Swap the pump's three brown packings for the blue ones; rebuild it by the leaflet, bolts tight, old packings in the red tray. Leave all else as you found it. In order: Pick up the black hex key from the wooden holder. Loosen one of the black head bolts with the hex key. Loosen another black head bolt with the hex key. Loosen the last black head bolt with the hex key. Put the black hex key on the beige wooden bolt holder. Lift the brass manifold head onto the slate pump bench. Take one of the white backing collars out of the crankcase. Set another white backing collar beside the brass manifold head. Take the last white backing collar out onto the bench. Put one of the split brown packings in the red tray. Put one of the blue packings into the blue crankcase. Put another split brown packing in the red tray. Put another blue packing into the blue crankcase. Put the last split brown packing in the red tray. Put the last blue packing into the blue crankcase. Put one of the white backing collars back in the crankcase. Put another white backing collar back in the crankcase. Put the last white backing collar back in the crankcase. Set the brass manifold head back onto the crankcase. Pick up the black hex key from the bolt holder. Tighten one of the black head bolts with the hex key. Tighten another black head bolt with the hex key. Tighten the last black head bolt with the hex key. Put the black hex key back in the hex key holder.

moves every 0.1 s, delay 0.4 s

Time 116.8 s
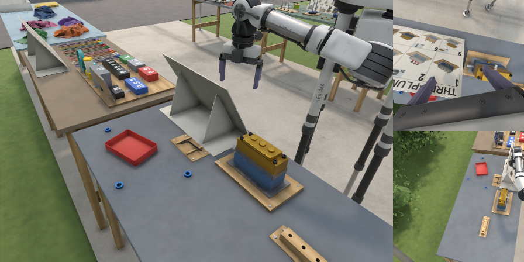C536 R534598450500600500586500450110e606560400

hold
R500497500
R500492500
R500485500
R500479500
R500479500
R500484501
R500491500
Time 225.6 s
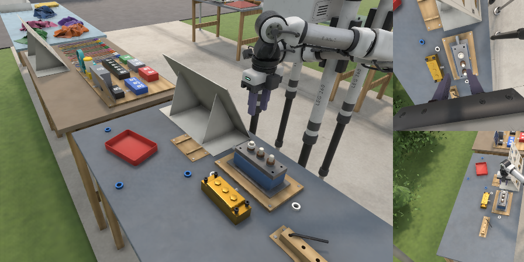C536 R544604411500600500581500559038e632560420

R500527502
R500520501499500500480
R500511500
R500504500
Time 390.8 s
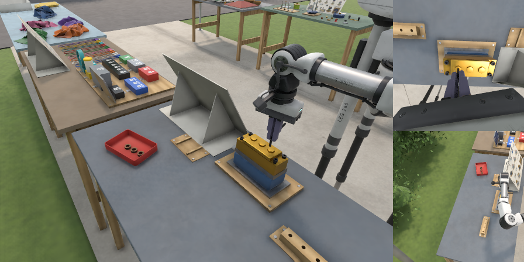C536 R554616397500600500417499556005e622564338

R501500498
hold
hold
hold
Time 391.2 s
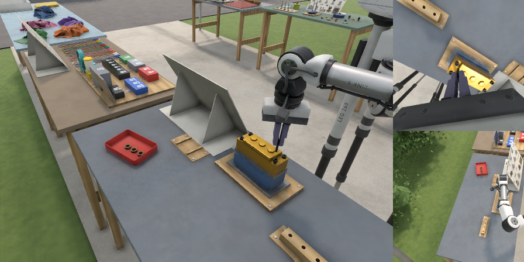C536 R556616392500600500401500515005e628562338

R500503499506499500500
R500506497513499499500
R500510494522498498500
R500512493527498498500
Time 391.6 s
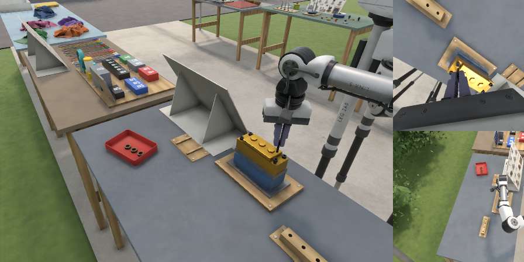C536 R556616391500600500401500512005e628563337

R499510494524498498500
R500507496517498499500
R500506498509499499500
R500506499
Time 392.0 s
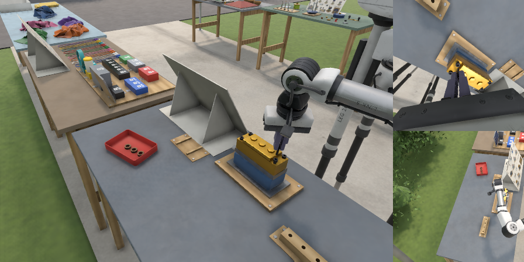C536 R556618390502598522400500510005e632571334

R500504499500500500500
R500502499496500501500
R500501501487500501500
R501501504476500502500
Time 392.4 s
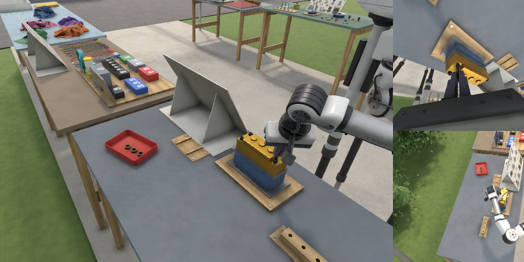C536 R556622388502591542400499508005e637585331

R501502505470500502500e481454512
R501502505471500502500
R500502503482500501500
hold
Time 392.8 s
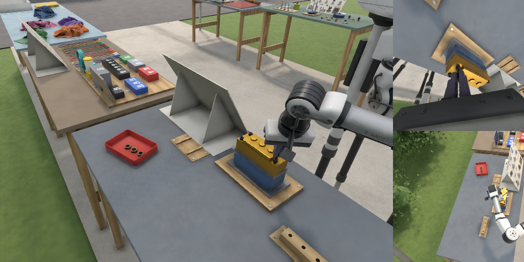C536 R556622388501595532400499508005e636582331

R500500500499500500500
hold
hold
R500500500500500500511
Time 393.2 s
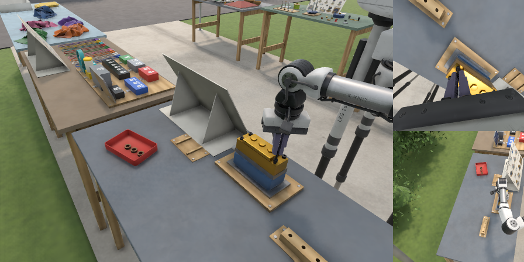C536 R556623390499600500400499508005e629566336

hold
hold
hold
hold
hold
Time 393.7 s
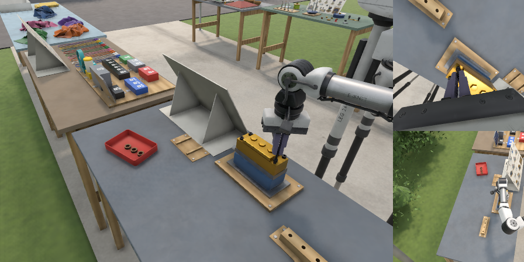C536 R556623390499600500400499508005e629566336

R500500496
R500501489
R498502484500500500484
R496503482500500499500
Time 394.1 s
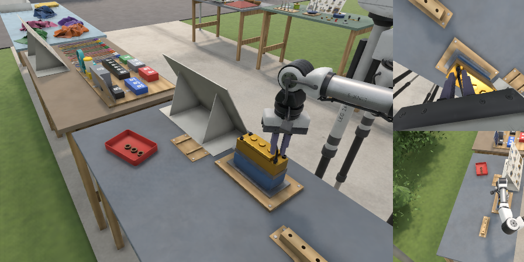C536 R556623390499600500400499508016e629566336

R490503487
R483501496
R480500508
R483500520
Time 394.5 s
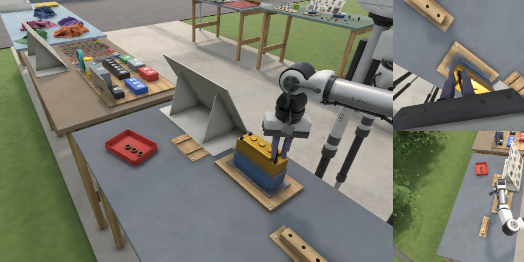C536 R556623386499600500400499508016e631566335

R494500528500501500500
R506500531500503501500
R519500526500505501500e500500500
R530500517500506500500
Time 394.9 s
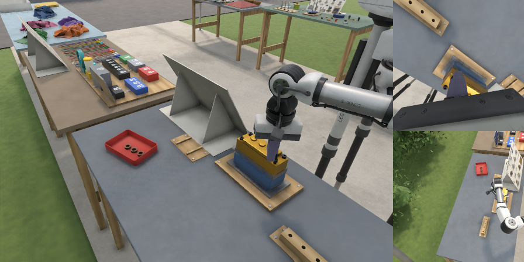C536 R550624386500600500400500508000e626567336

R534500500500506499500
R534500482501507500500
R522500468501507500500
R503501461500507500500
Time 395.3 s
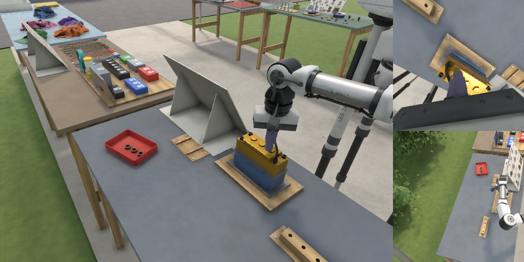C536 R553624397499600500401499513000e621565338

R481501467500508499500
R465501480500508499500
R461500501500508500500e463504505
R468500522499507500500e458501508
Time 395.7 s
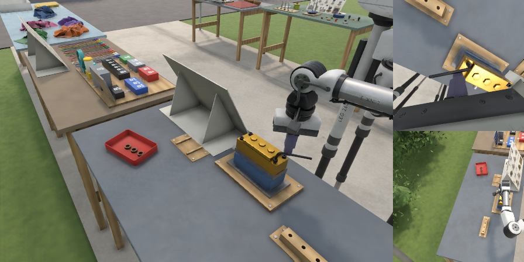C536 R564624389499600500403499523000e635568334

R485500535499507500500
R505500539499508501500
R524500529500508501500
R537500513500508500500
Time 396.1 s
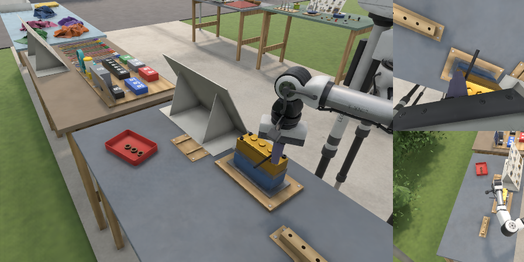C536 R552624384500600501406500533000e629571334

R537500492501507500500
R528500473501507500500
R509501463501507500500
R488501462500507499500
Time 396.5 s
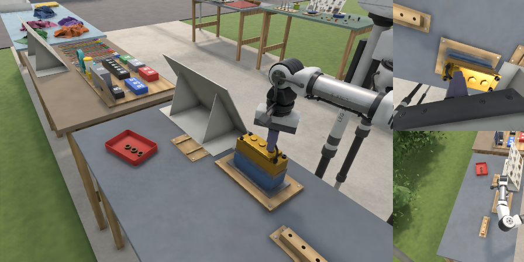C536 R555624397500600499410500543000e621569337

R470501475500508499500
R461500494499508500500e467504504
R465500516499508500500
R478500533500507500500
